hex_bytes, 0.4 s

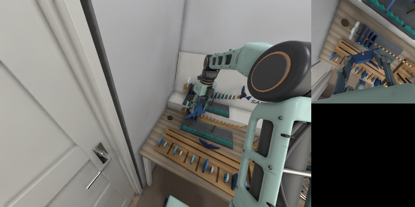R 259 453 492, 0 100 0, 94 0 33, 72. Base. Camera 699, 0 64 76, 100 0 0

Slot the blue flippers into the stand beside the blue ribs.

82B9647E88057F844B88A800800800
